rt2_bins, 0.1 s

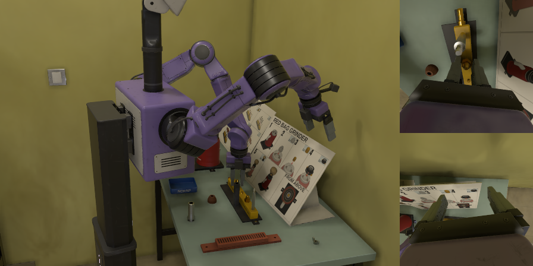R 567 -230 333, 44 1 -90, 3 -100 0, 94. L 395 13 55, 0 0 -100, 88 -47 0, 27. Base. Camera -346 -1210 814, 40 84 -36, 91 -42 1

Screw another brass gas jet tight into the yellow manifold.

0 128 128 128 128 128 128 0 128 128 128 128 128 129 254 128 128 128
